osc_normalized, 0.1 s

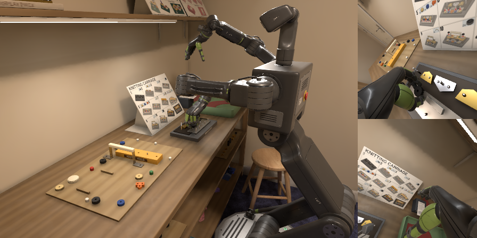R 562 -179 385, 0 0 -100, 100 0 0, 96, tips 15 -12 123, 21 106 124, 4 106 125, -13 107 122, -28 104 102. L 448 9 53, -1 0 -100, -40 -92 1, 22, tips 15 -28 124, 24 -65 125, 6 -65 125, -10 -40 66, -21 -39 59. Base. Camera -220 1031 574, 56 -74 -37, -80 -59 -1

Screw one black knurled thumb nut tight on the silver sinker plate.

[0.000, 0.000, 0.000, 0.000, 0.000, 0.000, -1.00, 0.000, 0.000, 0.000, 0.000, 0.000, 0.000, 0.000, 0.000, 0.000, 0.000, 0.000, 0.000, 0.000, 0.000, 0.000, 0.000, 0.000, 0.000, 0.000, 0.002, -0.297, 0.87, 0.000, 0.000, 0.000, 0.001, 0.008, -0.003, 0.000, 0.007, -0.001, 0.000, 0.000, 0.000, 0.000, 0.000, 0.000, 0.000, 0.000, 0.000]
